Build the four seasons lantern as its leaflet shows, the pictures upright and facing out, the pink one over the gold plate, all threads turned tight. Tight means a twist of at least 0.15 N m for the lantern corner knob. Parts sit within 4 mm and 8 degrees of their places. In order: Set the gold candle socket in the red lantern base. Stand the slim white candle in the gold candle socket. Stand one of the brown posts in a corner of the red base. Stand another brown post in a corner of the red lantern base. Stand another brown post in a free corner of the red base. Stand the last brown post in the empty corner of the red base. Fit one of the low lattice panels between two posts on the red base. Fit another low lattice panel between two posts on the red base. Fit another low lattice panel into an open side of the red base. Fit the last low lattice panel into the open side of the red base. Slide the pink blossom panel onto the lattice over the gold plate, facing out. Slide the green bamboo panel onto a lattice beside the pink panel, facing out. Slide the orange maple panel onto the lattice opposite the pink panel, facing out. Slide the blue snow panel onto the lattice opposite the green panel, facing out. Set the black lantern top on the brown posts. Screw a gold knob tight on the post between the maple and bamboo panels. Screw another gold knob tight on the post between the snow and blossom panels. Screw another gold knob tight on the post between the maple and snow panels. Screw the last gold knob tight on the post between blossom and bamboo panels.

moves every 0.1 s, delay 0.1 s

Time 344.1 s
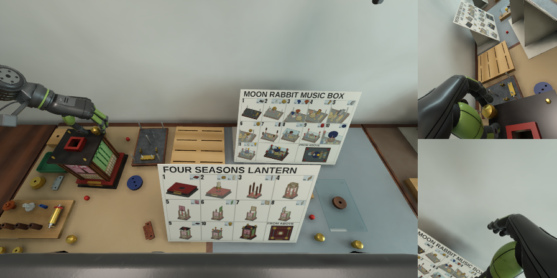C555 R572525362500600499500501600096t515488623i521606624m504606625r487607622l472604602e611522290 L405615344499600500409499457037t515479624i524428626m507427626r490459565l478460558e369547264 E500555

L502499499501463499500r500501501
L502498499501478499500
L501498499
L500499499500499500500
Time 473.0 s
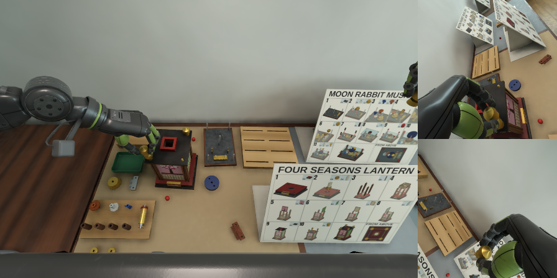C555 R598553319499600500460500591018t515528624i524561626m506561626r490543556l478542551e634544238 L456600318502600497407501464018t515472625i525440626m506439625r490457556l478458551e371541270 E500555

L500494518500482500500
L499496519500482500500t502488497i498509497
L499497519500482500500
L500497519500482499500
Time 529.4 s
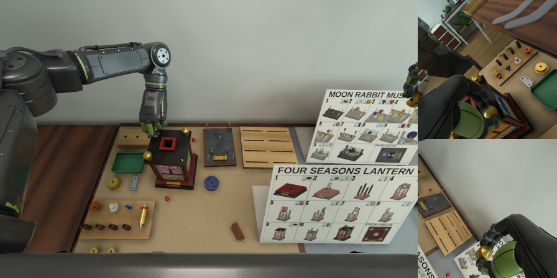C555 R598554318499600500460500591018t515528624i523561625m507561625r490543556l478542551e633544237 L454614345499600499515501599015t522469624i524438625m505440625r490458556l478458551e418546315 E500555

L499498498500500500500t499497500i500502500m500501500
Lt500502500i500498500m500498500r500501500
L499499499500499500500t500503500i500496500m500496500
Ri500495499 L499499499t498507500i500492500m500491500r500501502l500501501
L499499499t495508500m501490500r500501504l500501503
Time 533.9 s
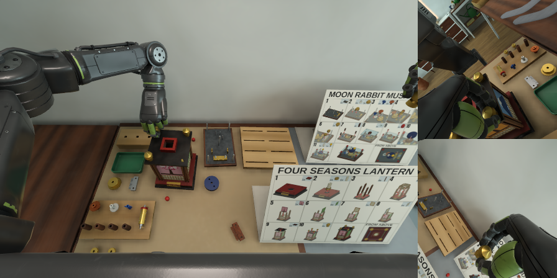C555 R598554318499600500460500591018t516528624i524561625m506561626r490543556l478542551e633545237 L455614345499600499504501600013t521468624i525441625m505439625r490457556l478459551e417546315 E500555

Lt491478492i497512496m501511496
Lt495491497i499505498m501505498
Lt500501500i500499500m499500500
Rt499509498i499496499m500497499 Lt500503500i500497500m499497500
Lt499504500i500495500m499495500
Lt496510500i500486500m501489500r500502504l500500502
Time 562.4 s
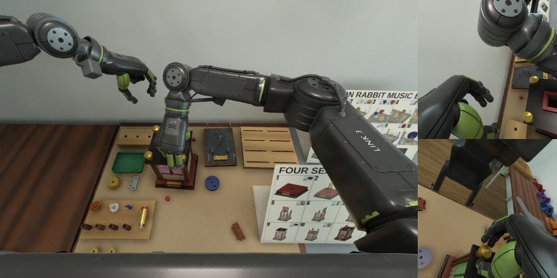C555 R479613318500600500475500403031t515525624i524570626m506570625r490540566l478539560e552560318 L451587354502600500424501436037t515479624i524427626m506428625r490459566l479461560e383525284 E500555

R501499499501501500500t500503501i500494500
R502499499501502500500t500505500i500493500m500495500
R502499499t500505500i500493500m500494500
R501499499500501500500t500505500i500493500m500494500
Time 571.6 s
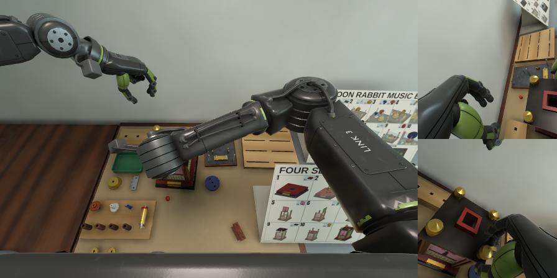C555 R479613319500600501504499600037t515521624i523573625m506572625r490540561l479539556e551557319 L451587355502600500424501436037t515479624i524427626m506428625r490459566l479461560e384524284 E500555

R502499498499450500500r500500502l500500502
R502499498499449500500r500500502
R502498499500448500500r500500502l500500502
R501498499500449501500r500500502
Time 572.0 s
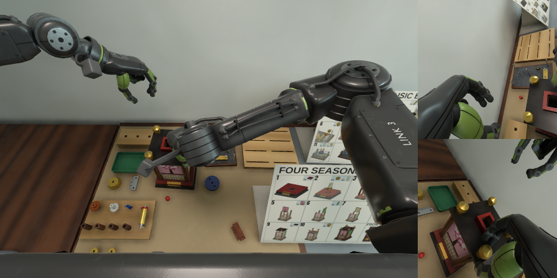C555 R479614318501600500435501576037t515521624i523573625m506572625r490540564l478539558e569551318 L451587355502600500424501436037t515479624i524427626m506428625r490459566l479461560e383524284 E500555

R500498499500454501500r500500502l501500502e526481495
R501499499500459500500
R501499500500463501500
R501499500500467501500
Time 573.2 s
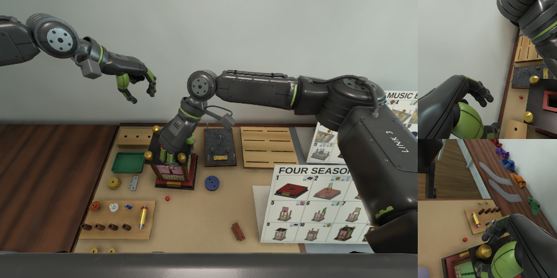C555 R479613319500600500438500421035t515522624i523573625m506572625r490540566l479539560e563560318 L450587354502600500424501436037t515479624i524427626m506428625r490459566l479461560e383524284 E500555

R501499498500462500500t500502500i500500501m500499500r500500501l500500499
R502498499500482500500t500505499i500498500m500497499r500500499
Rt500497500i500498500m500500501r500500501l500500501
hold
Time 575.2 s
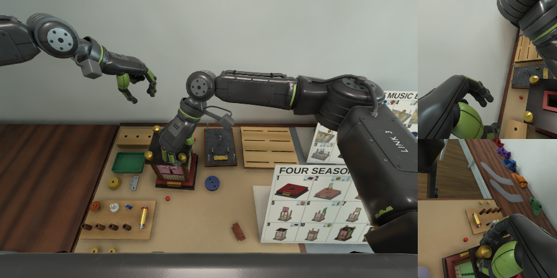C555 R479614318501600500414501448018t514529624i523562625m507561625r490540561l479540555e571558317 L451587354502600500424501436037t515479624i524427626m506428625r490459566l479461560e383524284 E500555

R501498498500541501500r500500497l500500498e519472498
R500498498500538501500
R501499497500535500500t504511497r500501498l500501498e507486499 Le501501502
R501499497500534500500e506511497
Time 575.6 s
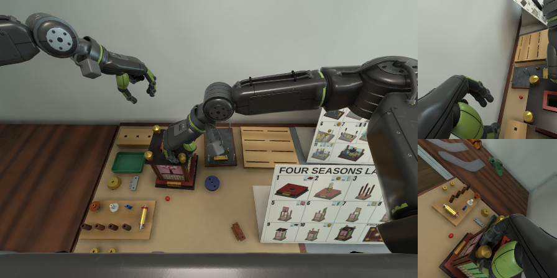C555 R479613318500600500400500497018t514528624i523562625m507561625r490540559l479540553e577549316 L451587354502600500424501436037t515479624i524427626m506428625r490459566l479461560e383524284 E500555

R501499497500535500500e504528497
R501499498500540500500r499501499l500501499
R501499498501543500500
R500499498501546500500
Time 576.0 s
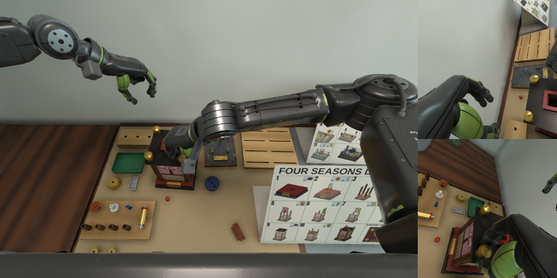C555 R479614318500600499417501556018t515529624i524562625m507561625r490541557l478541552e576559315 L450587354502600500424501436037t515479624i524427626m506428625r490459566l479461560e383524284 E500555

R500499498500550500500m499494497r500501499e465517505
R500499499500552500500
R499499499501552500500
R499499498501551499500e448508501
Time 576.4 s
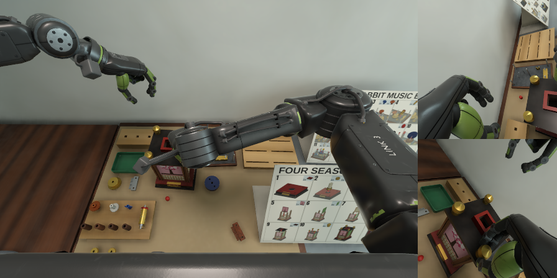C555 R479614319499600499467501595018t515529624i523562625m506560625r490542556l478541551e565564317 L450587354502600500424501436037t515479624i524427626m506428625r490459566l479461560e383524284 E500555

R500499498500548499500t502509498i500496499m500496499r500501499e452494501
R500498498500531499500t501503500i500499500m500499500r500501500
Rt500499500i500501500m500501500r500499500
R500499499t501497500i500503500m500503500r500499500
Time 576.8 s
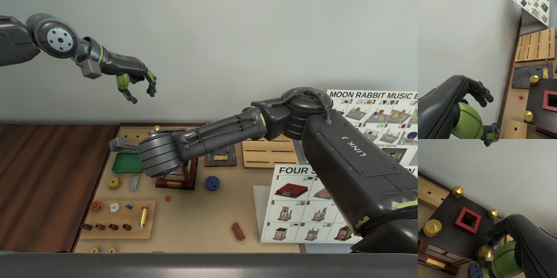C555 R480614319499600499522501598020t514528624i524563626m506562626r490542556l478541551e548565317 L451587355502600500424501436037t515479624i524427626m506428625r490459566l479461560e383524284 E500555

R501499499500499500500t501495500i500505500m500504500
Rt501492500i500509500m500511499r500499504l500500503
R501499499501495500500t500496500m500509500l500499503e502491502
R500499499501478500500m500505500r500499507l501497504e515474506
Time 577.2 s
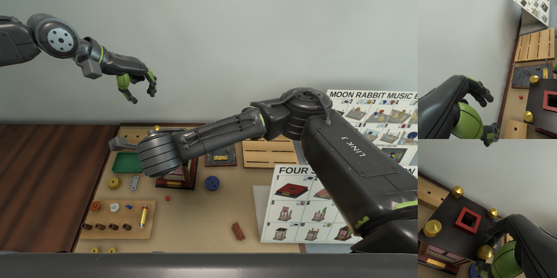C555 R479614319499600500519500598036t515521624i524571625m506572625r490541559l478541554e548564317 L451587355502600500424501436037t515479624i524427626m506428625r490459566l479461560e383524284 E500555

R501499499500460499500l501498504
R503498499500451499500r500500504l500500503
R502498499500448500500r500500502l500500503
R502499498500448500500r500500502
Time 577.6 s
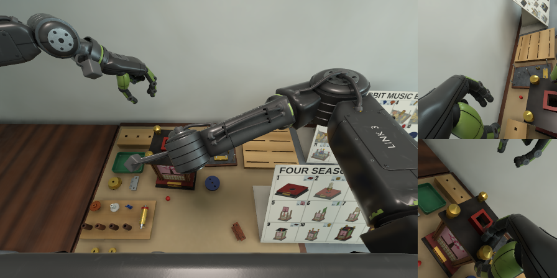C555 R479614318501600499455501589036t515521624i524573625m506573625r490540565l478539558e564555318 L451587355502600500424501436037t515479624i524427626m506428625r490459566l479461560e383524284 E500555

R501499499500449501500
R500498499499453501500
R500498499500457500500l500500501
R500498499500461500500
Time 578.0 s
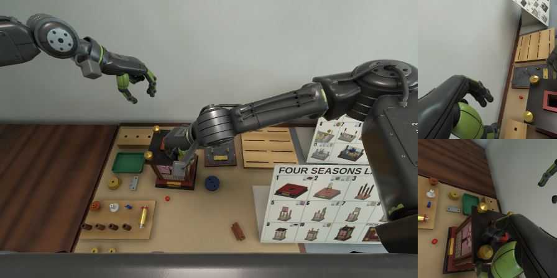C555 R479614318501600499411501547036t515521624i524573625m506573625r490540566l479539559e575551317 L450587355502600500424501436037t515479624i524427626m506428625r490459566l479461560e383524284 E500555

R501499500500464501500
R501499501500467501500
R501499501500467501500e497513501
R501498499500464500500e495537500
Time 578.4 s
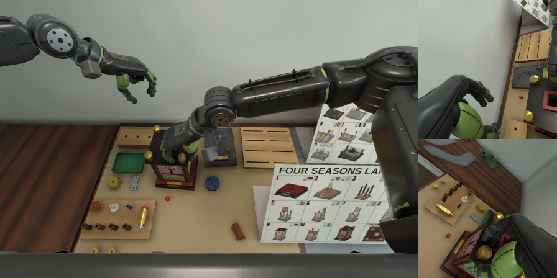C555 R479614319501600500401501490036t515521624i524573625m506573625r490540566l478539560e576547317 L451587355502600500424501436037t515479624i524427626m506428625r490459566l479461560e383524284 E500555

R501499498500462500500e487546500
R502500498500457500500
R501500498500452500500i500499500m500499500
R500498499500449500500t500503500i500498500l501500499
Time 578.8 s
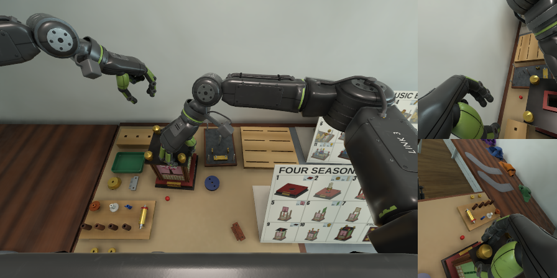C555 R479613318501600500425500433036t515521624i524572625m506572625r490540566l478539560e567561317 L450587354502600500424501436037t515479624i524427626m506428625r490459566l479461560e383524284 E500555

R500499499500449500500t500508499i500496499m500497499r500500498l501501498
R501499499500461500500t500502500i500499500m500499500r500500499l501500500
R502499499501482500500t500505499i500497499m500496499r500500499l500500499
Rt500497501i500501501m500500501r500500501l500500501
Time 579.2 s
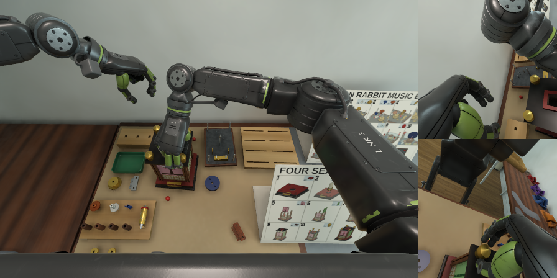C555 R479613318500600500470500405029t515526624i524570625m506570625r490540565l479539559e554562318 L451587354502600500424501435037t515479624i524427626m506428625r490459566l479461560e384524284 E500555

hold
R501499499500500499500
hold
hold
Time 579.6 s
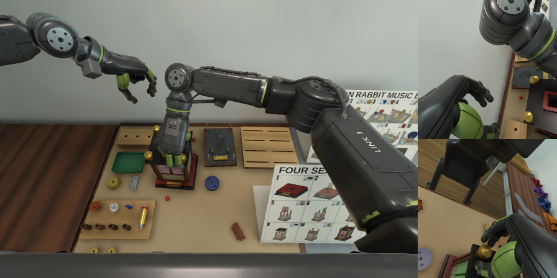C555 R479613318501600500470500405032t515524625i524571626m506570626r490540566l479539559e552561318 L451587354502600500424501436037t515479624i524427626m506428625r490459566l479461560e383524284 E500555

R501499499500501501500t500506500i500493500m500494500
R501499498
R502499498500501501500t500506500i500493500m500494500
R501499499500501500500t500501500i500493500m500494500
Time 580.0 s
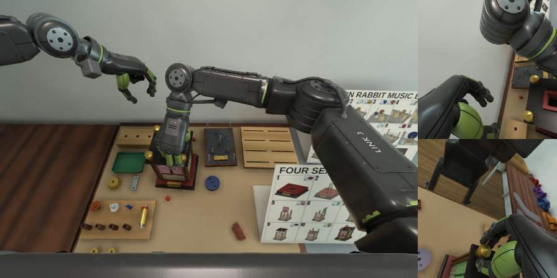C555 R479613318500600500469500405021t515528625i524564626m506564626r490540566l479539559e553562318 L451587354502600500424501436037t515479624i524427626m506428625r490459566l479461560e383524284 E500555

R501499499500501500500i500498499m500494499
R501499498500501500500m500494499
Rt500505499i499496499m500499499
R501499499500504500500t500510498i499493499m500498499r500500499l500500499
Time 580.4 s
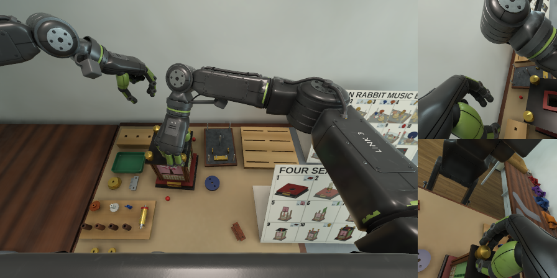C555 R479613318500600500468500405020t515527625i524562625m506560626r490540566l479539559e554562318 L451587354502600500424501436037t515479624i524427626m506428625r490459566l479461560e383524284 E500555

R501500499501521500500t501512497i499493499m500497498r500500497l500500497e519498500
R502500499501539500500m500496498
R502499499500548501500t502512497r500500497l501500497
R502499499500550501500t503512497i499493498m500495498r500500497e540494495
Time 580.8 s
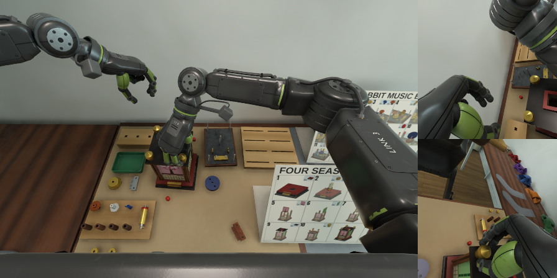C555 R479613318501600500435501424018t514528625i524561626m506560625r490540563l479539557e562561318 L451587354502600500424501436037t515479624i524427626m506428625r490459566l479461560e383524284 E500555

R501499499500546501500t503513497i499492498r500500497l501501498
R500499498500542501500m500494498r500500497l500500498
R500499498500539501500r500500497l500500498
R501499498500538501500t504514496l500500498e512495497
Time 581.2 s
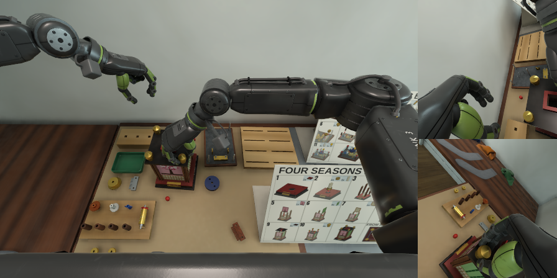C555 R479614318500600500401500487017t514528625i525560626m506560625r491540559l479540554e578556315 L450587354502600500424501436037t515479624i524427626m506428625r490459566l479461560e383524284 E500555

R501499498500537500500e507514496
R501500498500539500500r499501498l500501499
R500500498500542500500
R500499497500545500500
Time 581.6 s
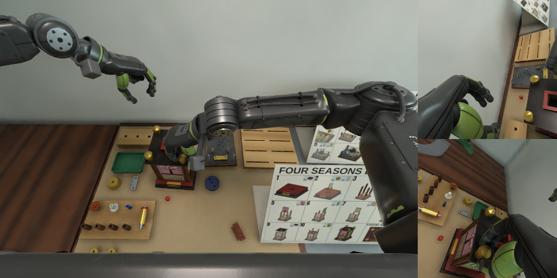C555 R479614318500600500410500543017t514528624i525560626m506560625r490541557l479541552e578561314 L450587354502600500424501436037t515479624i524427626m506428625r490459566l479461560e383524284 E500555

R500499498500548500500i498492497r500502499l500501499
R499500498500550500500
R499499498500550500500t505514496
R500499498500550499500e450515501
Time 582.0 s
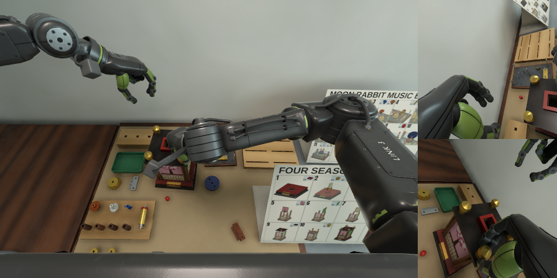C555 R479614318499600500461500592017t513528624i524560626m506560625r490542556l478542551e565570315 L450587354502600500424501436037t515479624i524427626m506428625r490459566l479461560e383524284 E500555

R500500498500550499500e449497503
R499499498500540499500t503507499i499496499m500497499e457484504
R499499498501519499500t499500500i500499500m500499500e479483504
Rt500498500i500502500m500502500
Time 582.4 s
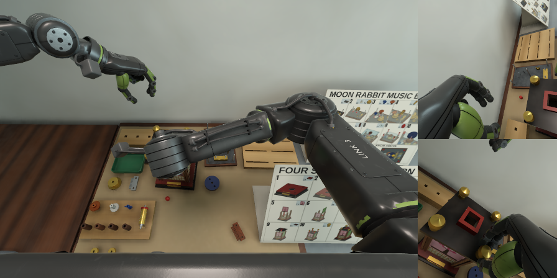C555 R479614319499600501513499599018t513528624i524561626m506561626r490542556l478542551e550567317 L451587354502600500424501436037t515479624i524427626m506428625r490459566l479461560e383524284 E500555

Rt501496500i500504500m500504500
R501499498499499499500t502490499i500513499m500512499r500499502l500499501
R501499498499498499500t501493500i499511499m500512499r500497503l501497503
R501499499500487499500t501498500i499507500m500507500r500499506l501498505
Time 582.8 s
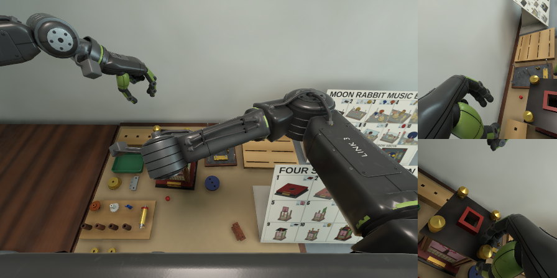C555 R479614318500600500512500599037t514520624i524572625m506572625r490541558l478540552e550566317 L451587355502600500424501436037t515479624i524427626m506428625r490459566l479461560e383524284 E500555

R501499499500468500500i499501500m500501500r500499504l500499503e529485504
R502499500500454500500i500499500l500500502
R503498499500448500500r500500502l500500502
R502498498500447500500r500500502e546484496
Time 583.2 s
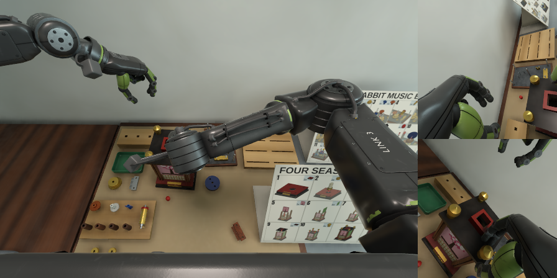C555 R479614318500600500455500589037t514521624i524573625m506573625r490540562l478539556e565560318 L451587355502600500424501436037t515479624i524427626m506428625r490459566l479461560e383524284 E500555

R501499498500447500500r500500502l501500502
R500499499500451501500r500500502l501500502e529478496
R500499500500457501500r500500502
R501498500500462501500l500500501
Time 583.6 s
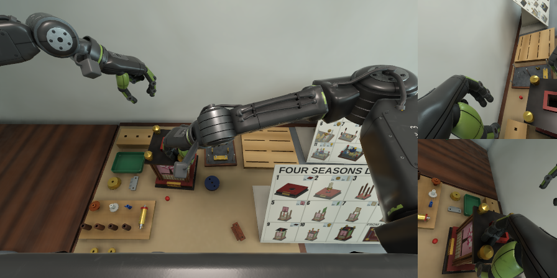C555 R479613318501600500407501537037t514521624i524572625m506573625r490540565l479539559e577550316 L450586354502600500424501436037t515479624i524427626m506428625r490459566l479461560e383524284 E500555

R501497500500465501500r500500501l500500501
R501498500500466500500
R501498500500466500500e494516501
R500499499500463500500e490539500
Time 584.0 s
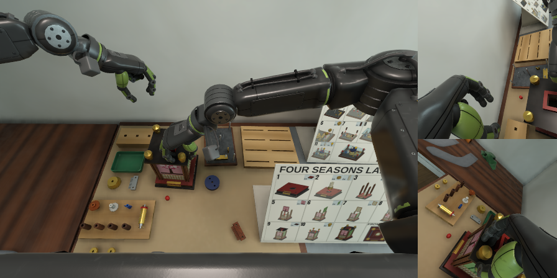C555 R479613319501600500401501487037t514521624i524572625m506573625r490540566l479539560e577549316 L450586355502600500424501436037t515479624i524427626m506428625r490459566l479461560e383524284 E500555

R501500499499457500500e483545499
R502500499499453500500
R501499498500449500500
R500499498501448500500t501502500i500499500
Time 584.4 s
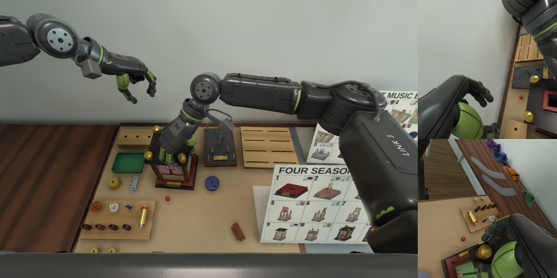C555 R479614318501600499430500428037t514521624i524572625m506573625r490540566l479539560e565563317 L450587354502600500424501436037t515479624i524427626m506428625r490459566l479461560e383524284 E500555

R500499499500448500500t501506499i500497499m500497499r500500499l500500499
R501499499500455500500t500501500i500499500m500499500r499500500l501500500e456494501
R502499499500475500500t500504500i500498500m500498500r500500499l500500499
Rt500499500i500501500m500501500r500500501l500500501
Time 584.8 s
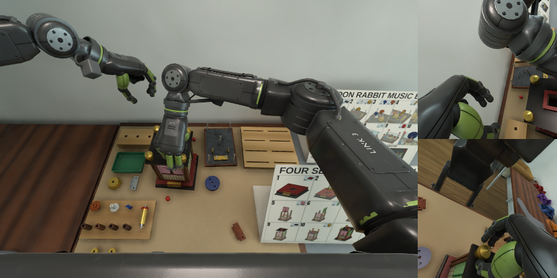C555 R479613318500600499483499402032t515524624i524571625m506571625r490540566l479539559e550562318 L451587354502600500424501435037t515479624i524427626m506428625r490459566l479461560e384524284 E500555

R503499500501499500500t500499500i500500501m500499500
Ri500500501
Ri500499500
Rt500504500i500493499m500496500
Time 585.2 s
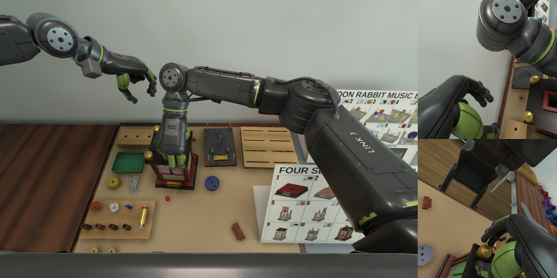C555 R479613318500600499484499401032t515524624i524570626m506571625r490540566l478539560e549562318 L451587354502600500424501436037t515479624i524427626m506428625r490459566l479461560e383524284 E500555

R500499498501501499500
R501499498i500495500m500496500
Rt500503500i500496500m500496500
R502499499500501500500t500499500i500496500m500496500
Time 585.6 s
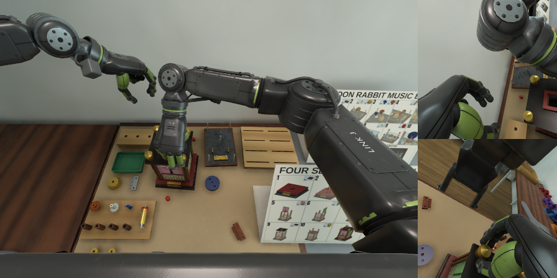C555 R479613318501600500483500401023t515527624i524564625m506566625r490540566l478539560e549561318 L451587354502600500424501436037t515479624i524427626m506428625r490459566l479461560e383524284 E500555

Ri499500500m500496500
R501499499500501501500i500501500m500496500
Rm500496500
R501500499500509500500m500498500
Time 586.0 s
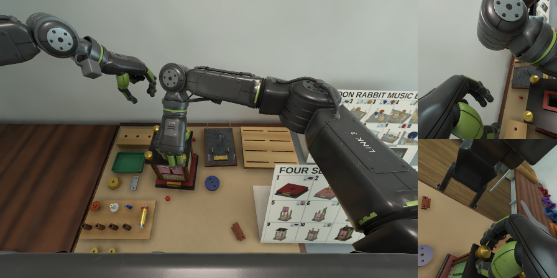C555 R479613318500600500482500402022t515526624i524564626m506561625r490540566l478539560e550562318 L451587354502600500424501436037t515479624i524427626m506428625r490459566l479461560e383524284 E500555

R501500499500529500500t500504499i500497499r500500499l500500499
R502499499501545500500t500506499m500499499r500500497l501500497e542502499
R503498499501552501500t501507499i499496499
R502498498500552501500i499496499m500498499r500500497l501500497
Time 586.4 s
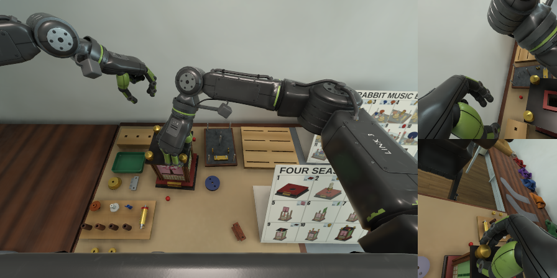C555 R480614318501600501432501427019t514528624i524563625m506561625r490540564l479539558e565563317 L451587354502600500424501436037t515479624i524427626m506428625r490459566l479461560e383524284 E500555

R501498498499549501500t503507499i499495499m500497499r500500497l501500497e535492495
R500498498500545501500t503508498m500496498r500500497
R500498498500542501500t504509498i499495499m500496498r500500497l500500498
R500498497500541501500t504510497r500500497l500500498e515498496
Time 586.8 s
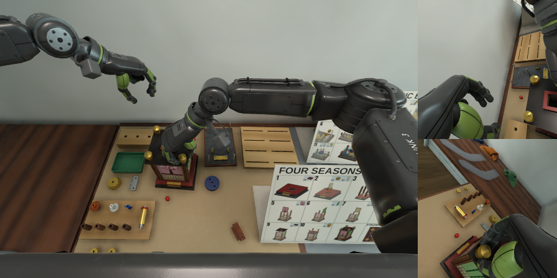C555 R479614318501600500401501485018t513528624i524562625m506560625r490540560l479539555e577558315 L451587354502600500424501436037t515479624i524427626m506428625r490459566l479461560e383524284 E500555

R501499497500540501500t504510498l500501498e507514495
R501499497500541500500r500501498l500501498e501520496
R500498497500542500500
R499498497501545500500
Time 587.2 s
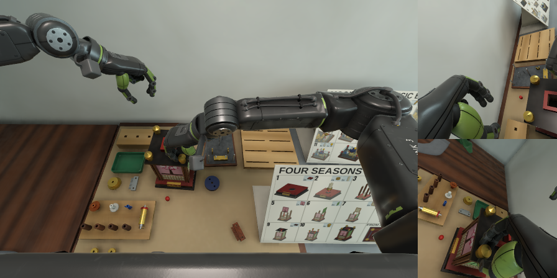C555 R480614318501600499410501544018t514529624i524562625m506561625r490541558l479540552e578564313 L450587354502600500424501436037t515479624i524427626m506428625r490459566l479461560e383524283 E500555

R499499497501550501500r500501499l500501499
R499499498501552501500
R499499498501553500500
R499499498500554500500i499494498r499501499l500501499e448507503
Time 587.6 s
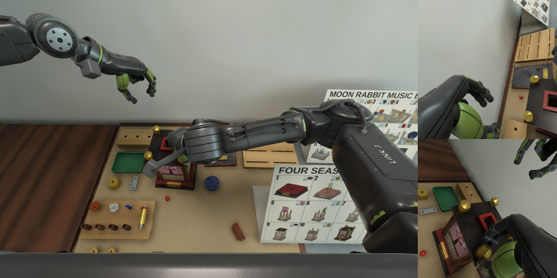C555 R479614318499600499464500593018t514529624i524562625m506561625r490541557l478541551e564573314 L450587354502600500424501436037t515479624i524427626m506428625r490459566l479461560e383524284 E500555

R499499498500553500500t504508498i499495499e447486506
R499498498501538499500t502504499i500498499m500498499e461480506
R499498499501516499500t500499500i500501500m500501500r501499501l500499501e481483504
Rt500497500i500503500m500502500
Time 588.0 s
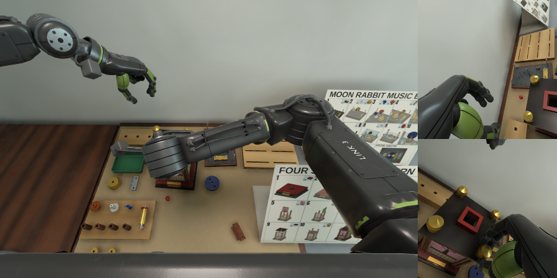C555 R480614318499600500516500599019t514528624i524563625m506562625r490542556l478541551e550568316 L451587354502600500424501436037t515479624i524427626m506428625r490459566l479461560e383524284 E500555

Rt500495500i500505500m500504500
R502499498500499500500t501492500i500509500m500510500r500499502l501499502
R501499499500498500500t501495500m500511500r500498503l501499504
R501499499500484499500m500506500r499499505l500499503
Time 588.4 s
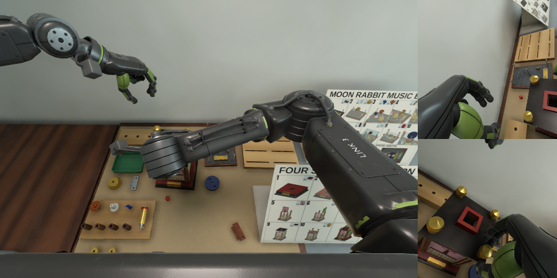C555 R479614318499600500515500599035t514521624i524571625m506571625r491540559l479540554e550567317 L451587355502600500424501436037t515479624i524427626m506428625r490459566l479461560e383524284 E500555

R501499499500464499500l500499505e531485504
R502499499500452500500
R502498499500449501500r500500502l501500503e549480500
R502498499500448501500r500500502
